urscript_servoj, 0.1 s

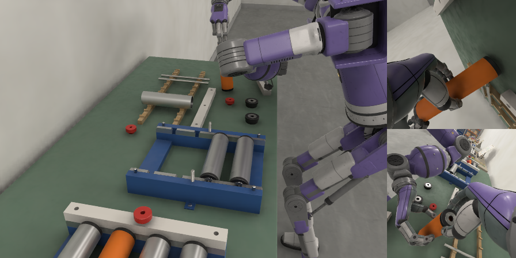R joints 136 55 -102 104 -46 64 132, 447 -117 998, -13 7 -99, 1 100 7, 38, tips 16 20 124, 24 72 125, 7 73 124, -10 43 56. L joints 107 11 -119 128 -21 -84 15, 428 -113 903, 99 0 -16, 2 100 9, 42, tips 16 -17 125, 21 -74 125, 4 -74 125, -12 -73 121. Torso joints 372. Base. Camera 303 1131 1345, 18 -84 -51, -98 -21 1
servoj([2.3784, 0.9535, -1.7790, 1.8128, -0.8087, 1.1173, 2.3115]) # right
rq_move(153) # right
set_thumb([0.016, 0.020, 0.124]) # right
set_index([0.024, 0.072, 0.125]) # right
set_middle([0.007, 0.073, 0.124]) # right
set_ring([-0.010, 0.043, 0.056]) # right
servoj([1.8695, 0.1981, -2.0763, 2.2393, -0.3732, -1.4730, 0.2694]) # left
rq_move(144) # left
set_thumb([0.016, -0.017, 0.125]) # left
set_index([0.021, -0.074, 0.125]) # left
set_middle([0.004, -0.074, 0.125]) # left
set_ring([-0.012, -0.073, 0.121]) # left
set_torso([0.372])
set_base([0.000, 0.000, 0.0000])

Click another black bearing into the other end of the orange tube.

servoj([2.3616, 0.9536, -1.7906, 1.8151, -0.8209, 1.1090, 2.3039]) # right
rq_move(193) # right
set_thumb([0.020, 0.062, 0.108]) # right
set_index([0.022, 0.052, 0.119]) # right
set_middle([0.006, 0.052, 0.116]) # right
servoj([1.8728, 0.1960, -2.0719, 2.2383, -0.3662, -1.4700, 0.2659]) # left
rq_move(185) # left
set_thumb([0.014, -0.042, 0.120]) # left
set_index([0.022, -0.062, 0.123]) # left
set_middle([0.004, -0.069, 0.124]) # left
set_ring([-0.012, -0.071, 0.120]) # left
